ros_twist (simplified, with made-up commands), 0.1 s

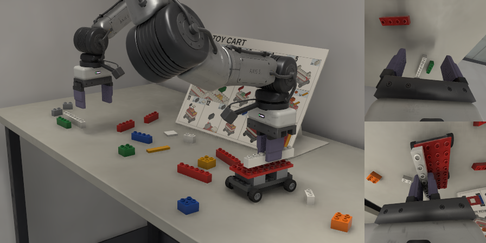R 348 -60 93, 0 0 -100, -72 70 0, 15. L -176 259 93, 0 0 -100, -56 -83 0, 80. Base. Camera 404 -1137 488, -21 93 -29, 97 22 0

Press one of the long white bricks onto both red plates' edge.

right_twist: {linear: {x: 0.000, y: 0.000, z: 0.000}, angular: {x: 0.00, y: 0.00, z: 0.00}}
right_gripper: {position: 0.000}
left_twist: {linear: {x: -0.218, y: 0.147, z: -0.064}, angular: {x: 0.00, y: -0.03, z: -0.32}}
left_gripper: {position: 0.080}
cmd_vel: {linear: {x: 0.000, y: 0.000}, angular: {z: 0.00}}
